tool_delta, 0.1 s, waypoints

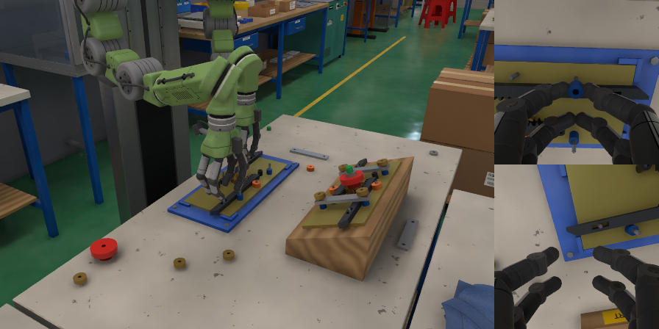R -52 498 864, 0 100 0, 66 0 75, 35, tips 19 -26 146, 18 25 146, -18 25 146, -18 -26 146. L -6 532 1128, 0 100 0, 50 0 87, 11, tips 18 12 146, 18 -15 147, -18 -8 145, -18 6 145. Base. Camera 598, 0 45 89, 100 0 0

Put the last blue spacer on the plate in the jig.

R500499500500501499499t500500500i500500500m500500500r500501500 L501500509500500499489t500494498i499508497m500504499r500496499 B500500501
